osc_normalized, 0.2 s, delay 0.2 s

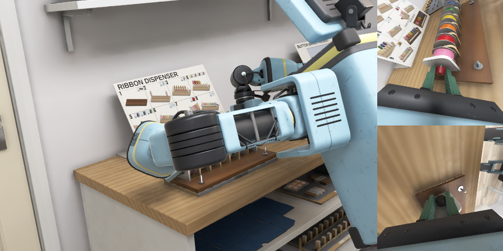R 478 107 59, -37 12 -92, -91 -24 34, 25. L 390 430 62, 60 -58 -55, -76 -19 -63, 23. Base. Camera -693 900 523, 86 -42 -28, -46 -89 -8

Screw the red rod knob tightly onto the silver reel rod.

[-0.002, -0.002, -0.002, 0.040, -0.157, 0.000, 0.75, -0.002, -0.001, -0.003, -0.005, -0.014, -0.003, 0.34, 0.000, 0.000, 0.000]
